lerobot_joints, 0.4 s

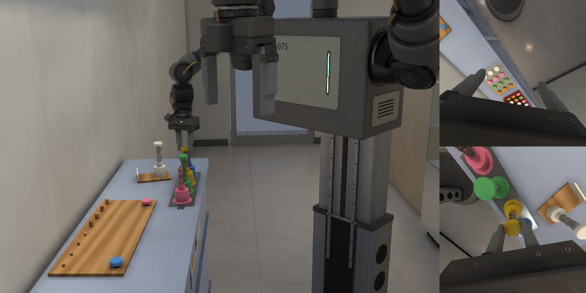R joints 77 130 -116 111 -54 -4 -140, 17 -655 154, 0 0 -100, 45 -89 0, 34. L joints 137 15 -133 78 -75 49 142, 576 236 524, 0 0 -100, 0 100 0, 110. Torso joints 907. Base. Camera 1051 741 657, -63 -73 -28, -75 66 -3
{"right_j1.pos": 77.5, "right_j2.pos": 130.3, "right_j3.pos": -115.7, "right_j4.pos": 110.5, "right_j5.pos": -54.0, "right_j6.pos": -3.9, "right_j7.pos": -139.6, "right_grip.pos": 31, "left_j1.pos": 137.0, "left_j2.pos": 14.9, "left_j3.pos": -132.9, "left_j4.pos": 77.8, "left_j5.pos": -74.8, "left_j6.pos": 49.5, "left_j7.pos": 142.0, "left_grip.pos": 100, "t1.pos": 906.8, "forward.pos": 0.0, "left.pos": 0.0, "turn_left.pos": 0.0}

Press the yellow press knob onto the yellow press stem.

{"right_j1.pos": 77.9, "right_j2.pos": 129.9, "right_j3.pos": -116.6, "right_j4.pos": 110.1, "right_j5.pos": -53.5, "right_j6.pos": -4.2, "right_j7.pos": -139.7, "right_grip.pos": 46, "left_j1.pos": 137.0, "left_j2.pos": 14.9, "left_j3.pos": -132.9, "left_j4.pos": 77.8, "left_j5.pos": -74.8, "left_j6.pos": 49.4, "left_j7.pos": 142.0, "left_grip.pos": 100, "t1.pos": 906.8, "forward.pos": -0.1, "left.pos": 0.0, "turn_left.pos": 0.0}
